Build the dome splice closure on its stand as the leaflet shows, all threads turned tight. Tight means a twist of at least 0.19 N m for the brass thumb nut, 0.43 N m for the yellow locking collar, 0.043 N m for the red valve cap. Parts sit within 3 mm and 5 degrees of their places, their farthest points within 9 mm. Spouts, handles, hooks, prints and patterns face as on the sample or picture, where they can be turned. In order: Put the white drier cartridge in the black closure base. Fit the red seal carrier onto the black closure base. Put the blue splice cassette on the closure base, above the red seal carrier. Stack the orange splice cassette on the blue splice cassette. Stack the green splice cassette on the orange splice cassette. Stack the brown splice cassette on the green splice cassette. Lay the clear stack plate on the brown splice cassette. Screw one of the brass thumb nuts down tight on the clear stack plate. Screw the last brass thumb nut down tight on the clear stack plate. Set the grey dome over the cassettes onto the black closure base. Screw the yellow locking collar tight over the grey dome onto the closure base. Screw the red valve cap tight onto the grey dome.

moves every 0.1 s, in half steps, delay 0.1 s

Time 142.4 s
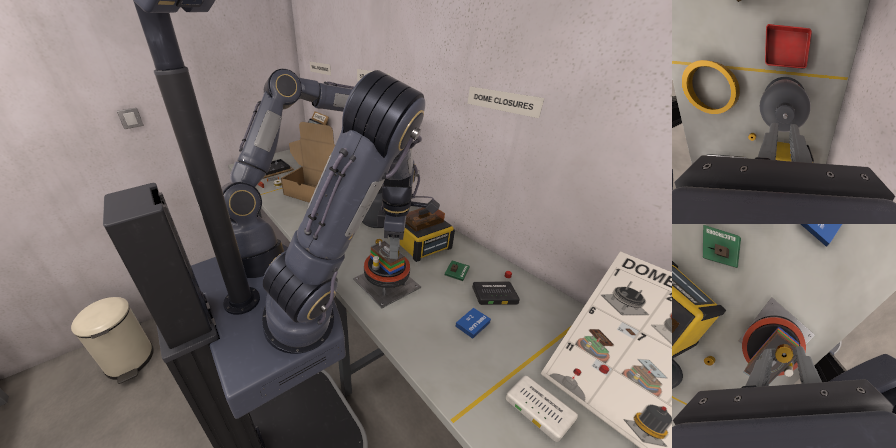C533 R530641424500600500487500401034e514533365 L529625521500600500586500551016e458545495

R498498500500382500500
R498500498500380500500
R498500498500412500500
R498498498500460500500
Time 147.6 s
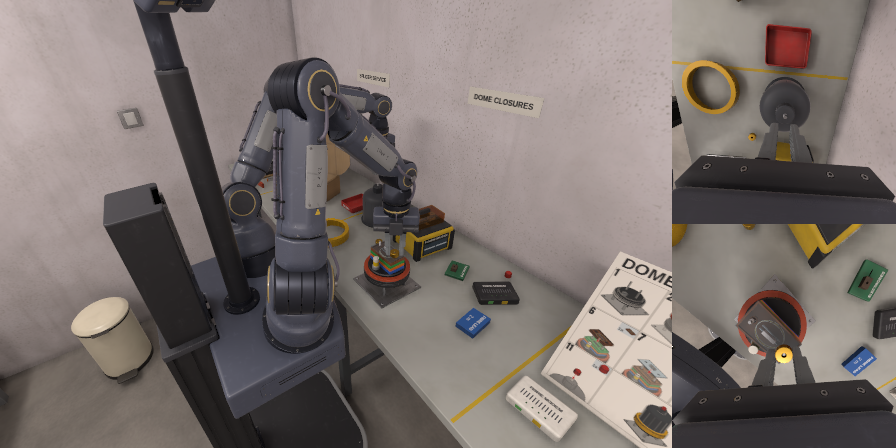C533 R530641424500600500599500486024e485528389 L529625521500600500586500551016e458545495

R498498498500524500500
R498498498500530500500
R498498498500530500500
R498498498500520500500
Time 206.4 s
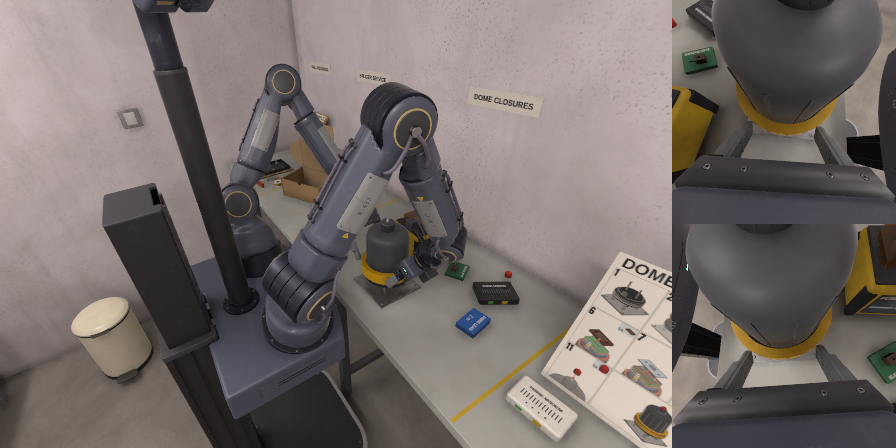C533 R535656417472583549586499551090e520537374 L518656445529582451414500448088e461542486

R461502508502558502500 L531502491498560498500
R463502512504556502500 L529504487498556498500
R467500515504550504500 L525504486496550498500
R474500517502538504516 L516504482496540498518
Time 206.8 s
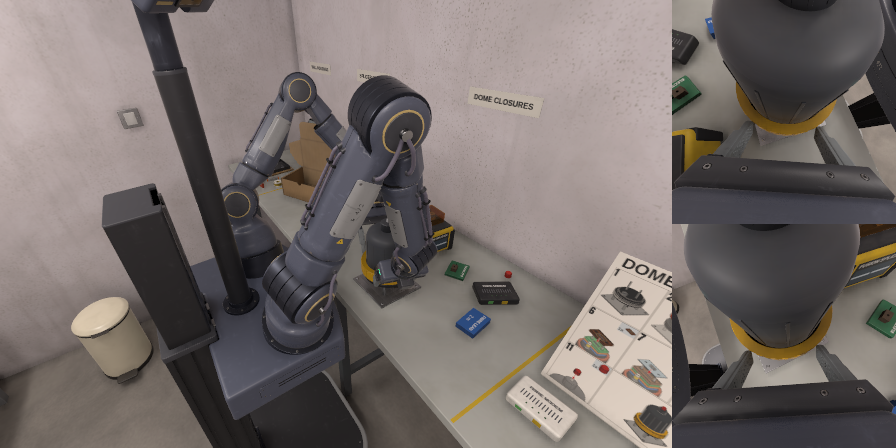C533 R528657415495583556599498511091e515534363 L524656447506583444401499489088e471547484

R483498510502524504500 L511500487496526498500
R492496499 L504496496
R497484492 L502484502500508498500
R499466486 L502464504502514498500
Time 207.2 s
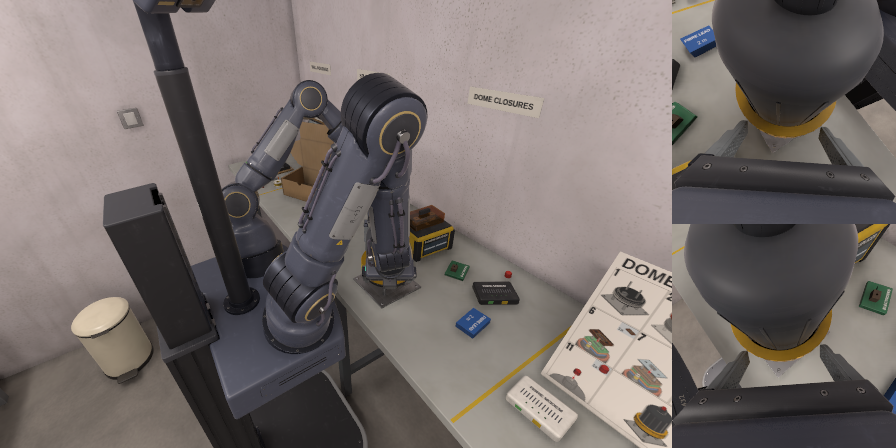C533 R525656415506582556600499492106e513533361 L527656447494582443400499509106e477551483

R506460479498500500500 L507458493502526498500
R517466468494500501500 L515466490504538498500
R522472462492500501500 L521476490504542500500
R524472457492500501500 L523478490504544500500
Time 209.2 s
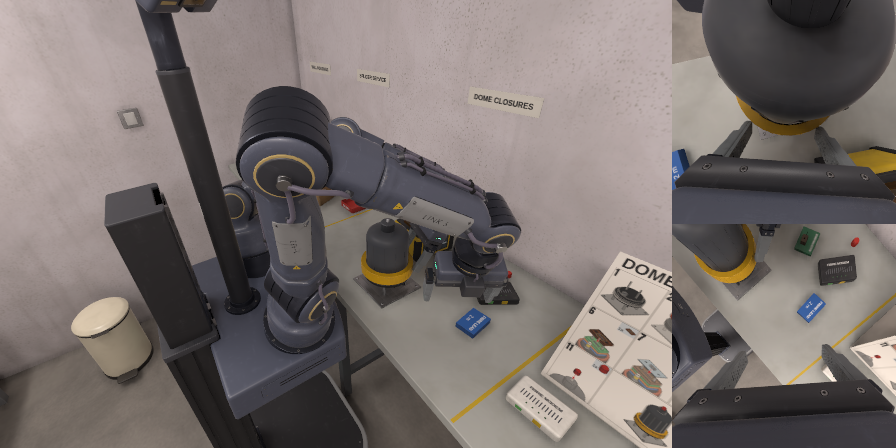C533 R552626367502595530600501491107e484531332 L543656433456589494488500599089e499570456

L474498458501578506500
L468498465503576506500
L463498469503576506500
L459500476504576504500
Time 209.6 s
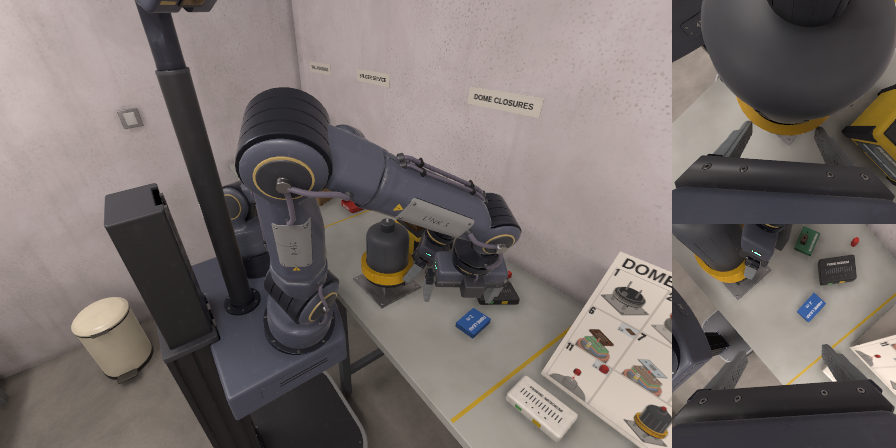C533 R552626367502595530600500491107e484531332 L541656424460590520546500589089e499570444

L458500480504574504500
L457500488506574503500
L453500495506576501500
L454500501504576502500e470458497
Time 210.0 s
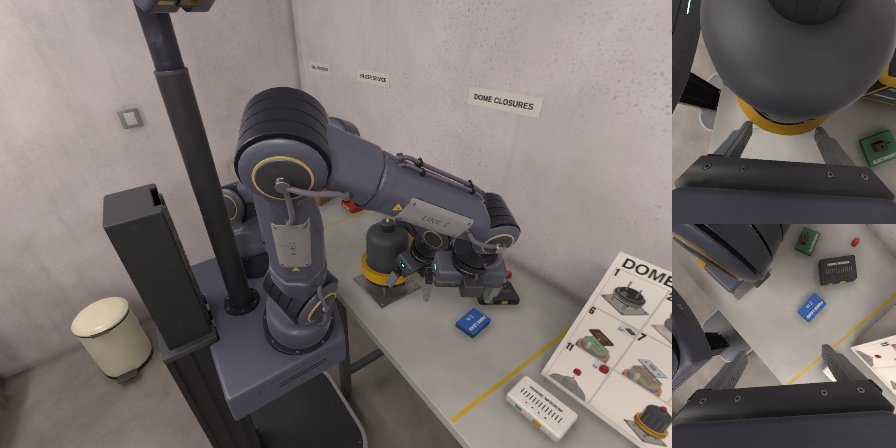C533 R552626367502595530600500491107e484530332 L534656417478589539587500549089e494563437

L454500506504574502500e471460507
L455500514506576499500
L460500518504576500500
L462500526504576500500
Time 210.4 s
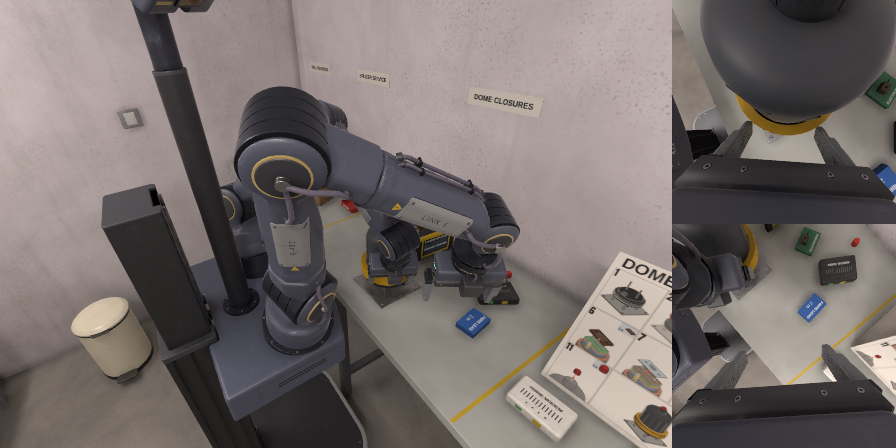C533 R552626367502595530600500491107e484530333 L525656415504589545600500492089e487554437

R498498502 L467500529504576500500
L471500535504578498500
L478500538504576498500
L485500536502566498500
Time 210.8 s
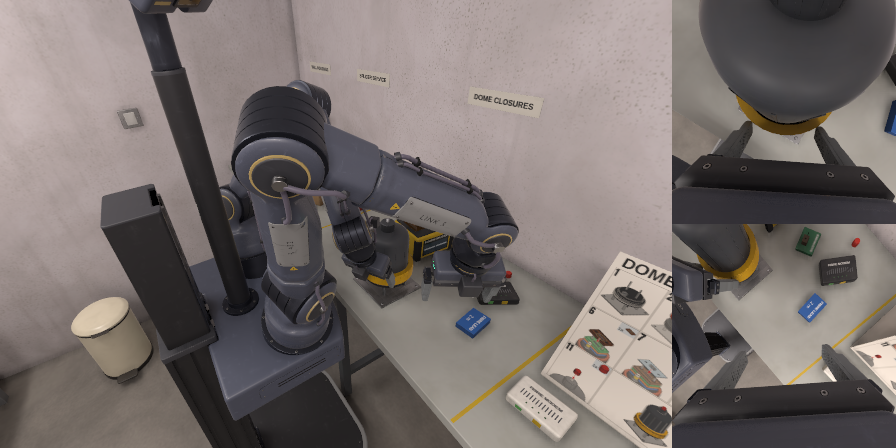C533 R551625367502595530600500491107e484530333 L516656418528589536579499439089e478544443

L495500529502548498500
L504500520502528498500
hold
L511500509
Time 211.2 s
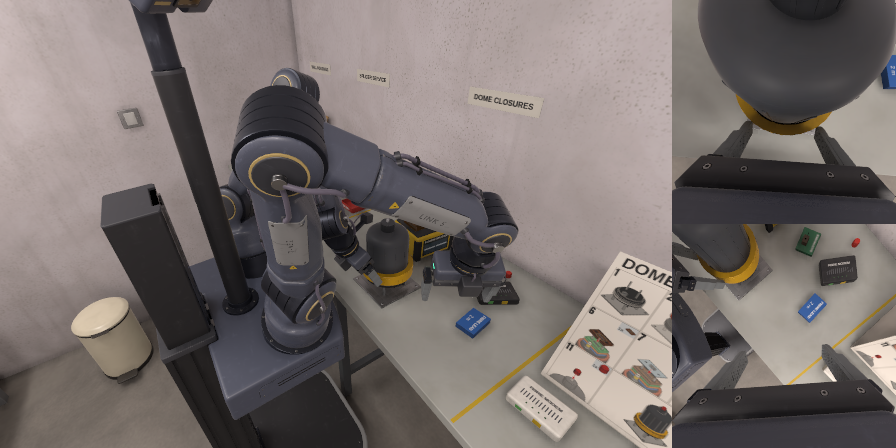C533 R551625367502595530600500491107e485530333 L512656423539589523551500414089e473540451

L513500507502502498506
hold
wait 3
R500500504
R501500506
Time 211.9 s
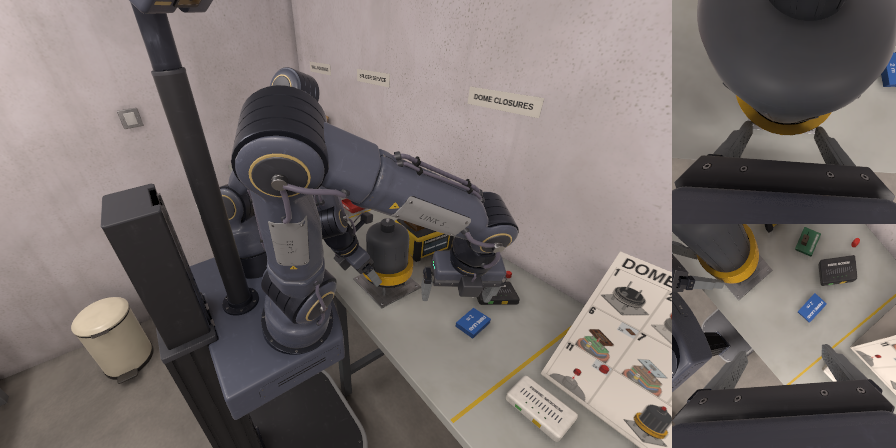C533 R551625367502595530600500491107e485530333 L512656423539589523551500414088e473540451

R503500506 L513500507
hold
R500500502
hold
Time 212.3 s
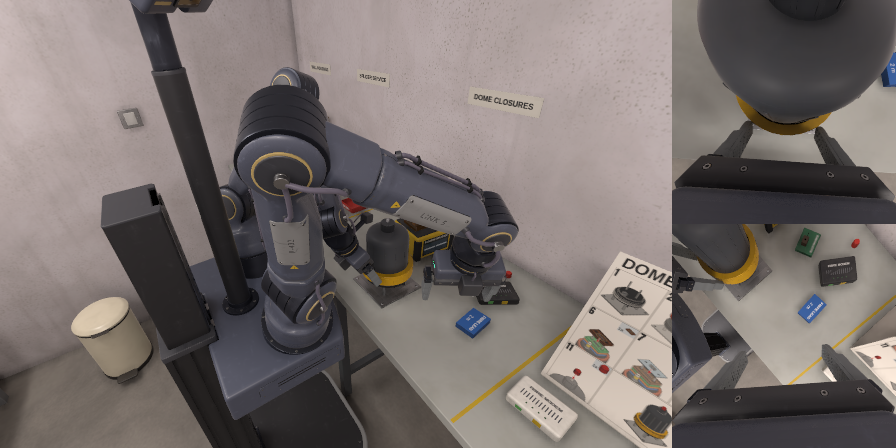C533 R552626368502595530600500491107e485530333 L512656423539589523551500414088e473540451

L511500507502502496518
L504500502
L500498496502496498500
L503500488502478498500
L512498479500456498500
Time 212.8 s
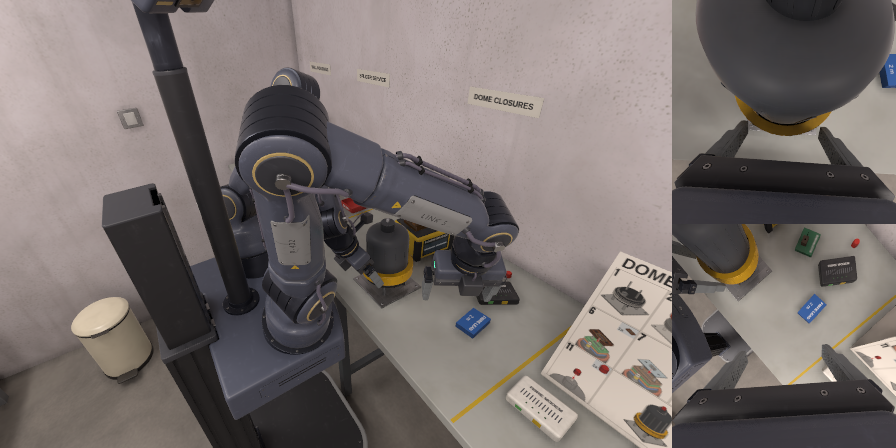C533 R552626368502595530600500491107e485530333 L512656422540589524552500415106e473540450

L525498471500430500500
L537498470500412500500e550546453
L544500476500406500500
L549500483500404500500
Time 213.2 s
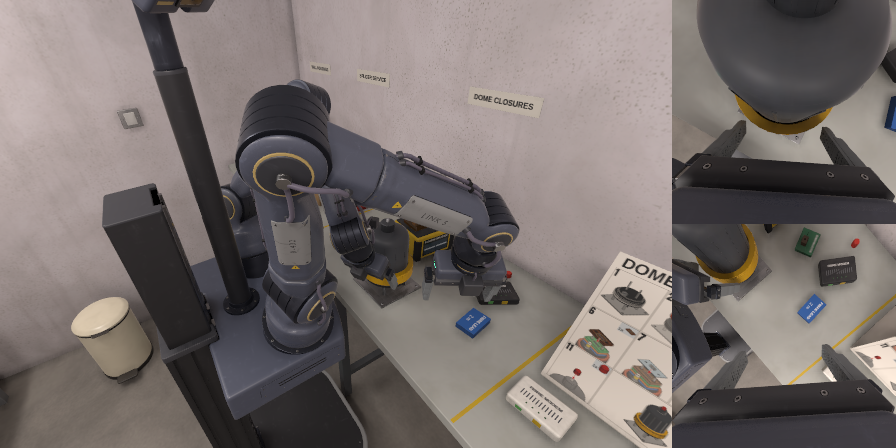C533 R552626368502595530600500491107e485530333 L518656416524588540586500449106e481546440

L552500495500404500500
L553498503500404498500
L552498515500404498500
L551498523500402498500
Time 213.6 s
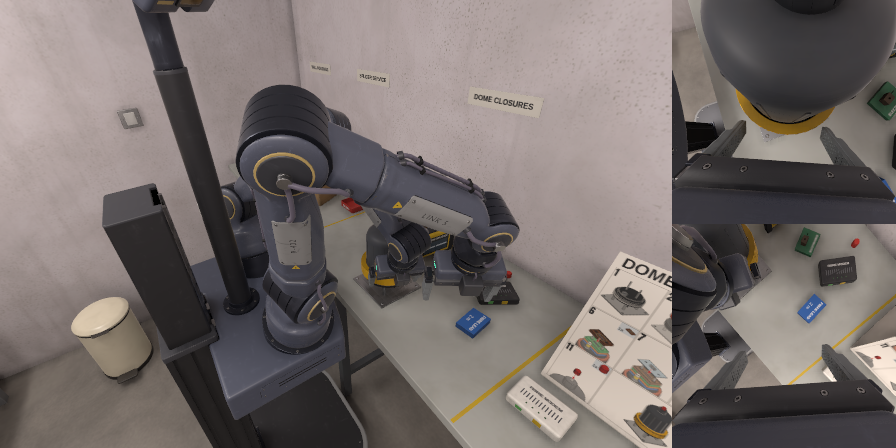C533 R552626368502595530600500491107e485530333 L529656415490588546598500520106e491559434

L546500534500402500500
L536498539498406500500
L529498547500404498500
L521500550500406498500
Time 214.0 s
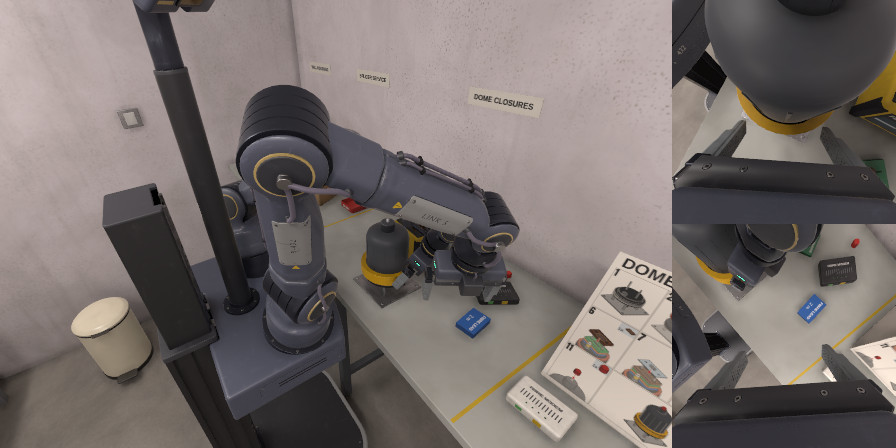C533 R552626368502595530600500491107e485530333 L540656422459588524551501586106e500573442

L511500555500402498500
L501498554500406500500
L494496543500424500500
L491498529500448500480
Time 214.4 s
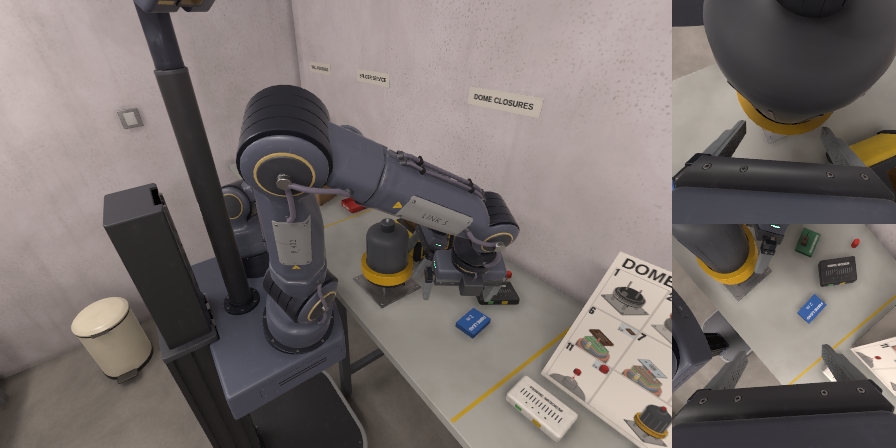C533 R552626368502595530600500491107e485530333 L543656432453588495490500600106e501573454

L491500513500474500500
L490500503
L488498497
L485498489500506500500
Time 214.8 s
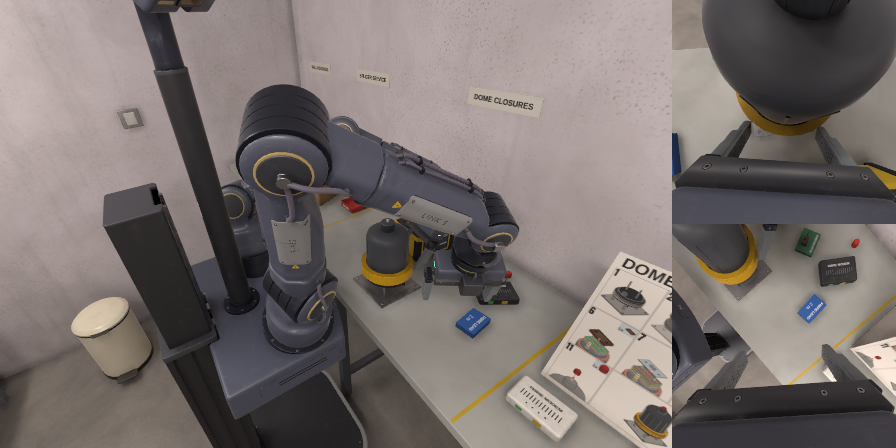C533 R552626368502595530600500491107e485530333 L542656437456588484466500594089e498570460

L486498483500520500500
L488498475498536502500
L487498465498558504500
L484498457500574504500
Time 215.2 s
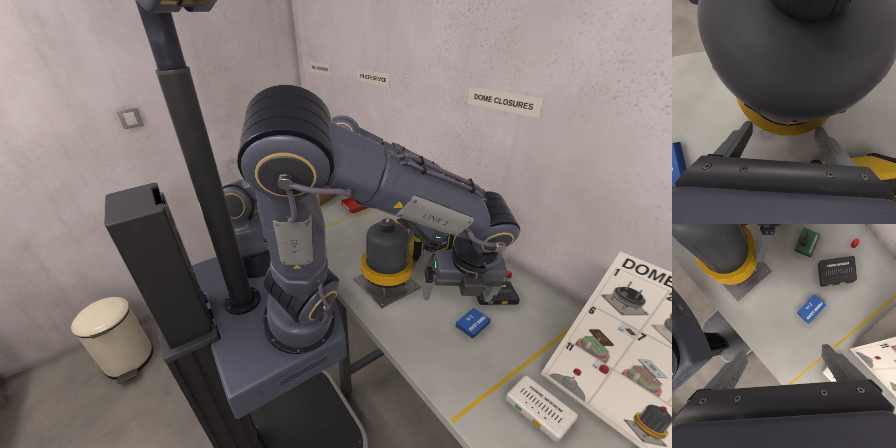C533 R552626368502595530600501491107e484530333 L542656435456589490479500598089e499570458

L478498456501580506500
L472498461501578506500
L466498465503578506500e496496454
L463500469503578506500
